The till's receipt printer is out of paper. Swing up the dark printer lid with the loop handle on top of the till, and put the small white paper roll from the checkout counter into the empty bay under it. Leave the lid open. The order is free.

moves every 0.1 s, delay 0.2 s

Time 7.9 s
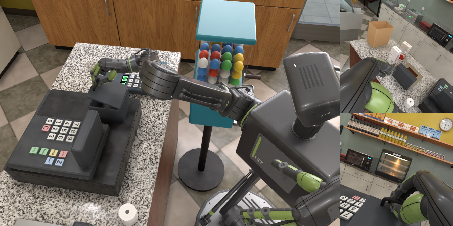C551 R432688441432568471427433514000t516543622i523550625m505544620r490540558l479540553e495638391 L541620305438556555561490579096t515512623i521394624m504394625r487393622l472396602e620641250

R530479495499499498500t504530483i495481490m499492495r500501499l500501499
R532483494499499498500t505532482r499502499e513490490
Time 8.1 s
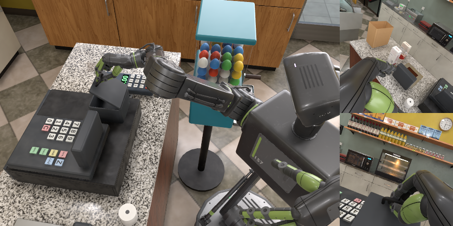C551 R438682440433569471426434514000t516544622i523549625m505542619r490541557l478541552e499634389 L541620305438556555561490579096t515512623i521394624m504394625r487393622l472396602e620641250

R534486494
R536490493499499499500
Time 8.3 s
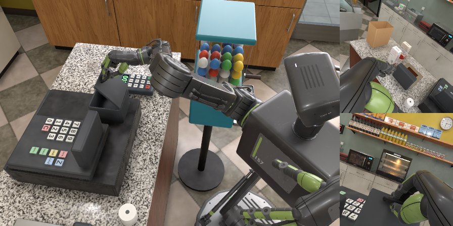C551 R445679439435570470425435514000t516544622i523549624m505542620r490541556l478541552e502631387 L541620304438556555561490579096t515512623i521394624m504394625r487393622l472396602e620641250

R538493493499499499500t505532481i495481490
R537496493500499499500m499491495e510490500
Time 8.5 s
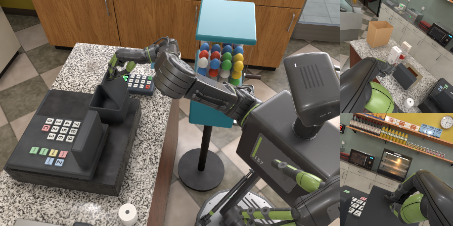C551 R452677438436570470424436514000t516544622i523549625m505542620r490543556l478542551e504630385 L541621305438556555561490579096t515512623i521394624m504394625r487393622l472396602e619641250

R532498494500499499500e513486505
R522497495t505533481i494480490e513486505
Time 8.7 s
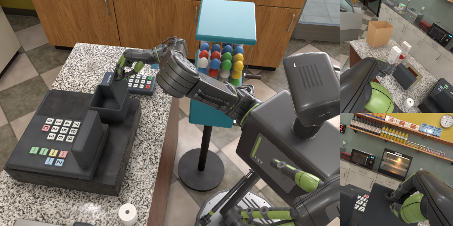C551 R459677436436571469423437515000t516544622i523549625m505542620r490543556l478542551e507628384 L540621305438557555561490579096t515512623i521394624m504394625r487393622l472396602e619641250

R513495497i493478489e508492503
Rt505534480e503497502
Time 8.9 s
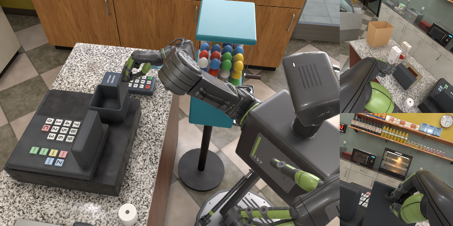C551 R465678435437571469423438515000t516543622i523550625m505540620r490543556l478542551e509625385 L540620305438557555561490579096t515512623i521394624m504394625r487393622l472396602e620641250

Rm499491494
hold
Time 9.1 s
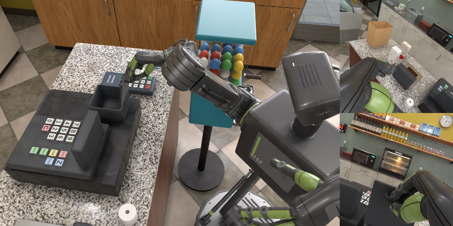C551 R467678435437571469423438515000t516544622i524551626m505540620r490543556l478542551e510623386 L540620305438557555561490579096t515512623i521394624m504394625r487393622l472396602e620641250

R505496497t502518492i496488495m499496497
R505494496t499500500i499500500m500500499
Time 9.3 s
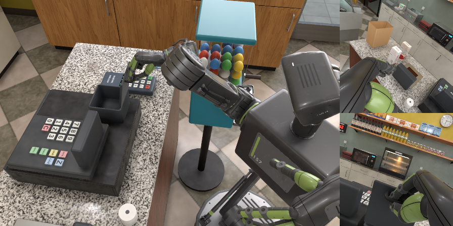C551 R467678435437571469423438515000t516544622i525551626m505540620r490543556l478542551e510623386 L540621305438557555561490579096t515512623i521394624m504394625r487393622l472396602e620641250

R506493496t500498500i500502500m500503500
R507494496t500496500i501506501m500504500
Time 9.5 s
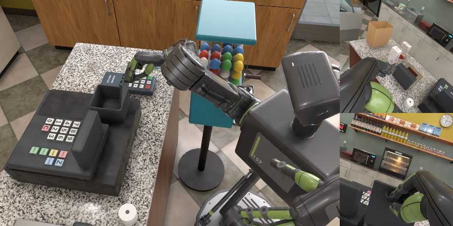C551 R467678435437571469423438515000t516543622i524552626m505540620r490543556l478542551e510623386 L540620305438556555561490579096t515512623i521394624m504394625r487393622l472396602e620641250

R507494498t499489500i500510499m501515501r500499502l500499501
R508493500t498476501i499518497m500533503r501497503l500500503
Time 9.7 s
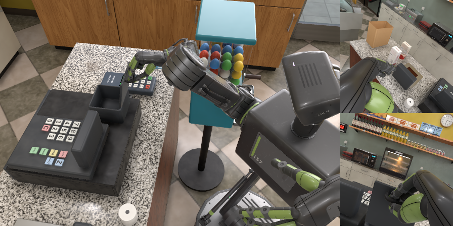C551 R468678435437571469423438515000t517542623i525555627m505543621r490543556l478542551e511623386 L541620305438556555561490579096t515512623i521394624m504394625r487393622l472396602e620641250

R507493502t498466502i499532496m500547500r500498506l500499503
R507492504t499469501i498535495m499544497r500499504l501498506
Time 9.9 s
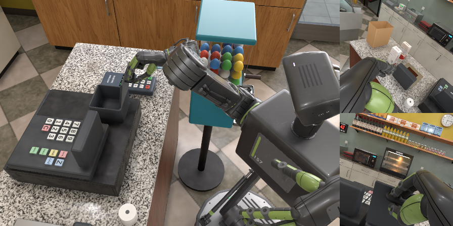C551 R469678435437571468422439514005t517536623i525561627m506551623r490542557l478541551e511623386 L541620305438556555561490579096t515512623i521394624m504394625r487393622l472396602e620641250

R507493506i497529496m499535494r500500503
R505494507i499509501m500509500r500500502l500500503
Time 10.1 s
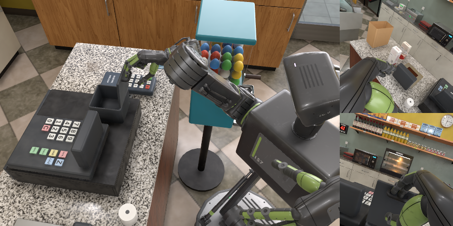C551 R470676435437571468423438514051t515515625i524580624m506582625r490540560l478541554e511622386 L541620304438556555561490579096t515512623i521394624m504394625r487393622l472396602e620641250

R508488509500498497500i501497503m501495503r500500502l500500502
R516478510500494493500i502492503m501489504r500500502
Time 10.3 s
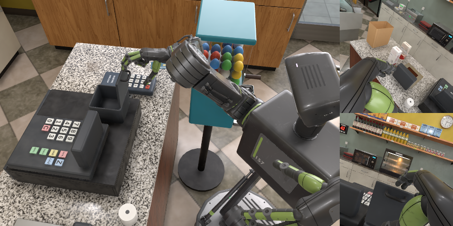C551 R472675436437571469423438514083t515503624i522599622m505602621r490540562l478539557e512622387 L541620304438556555561490579096t515512623i521394624m504394625r487393622l472396602e620641250

R519476505500490492500r500500502e517487508
R515482497501486496500r500500502l501500501e522483511
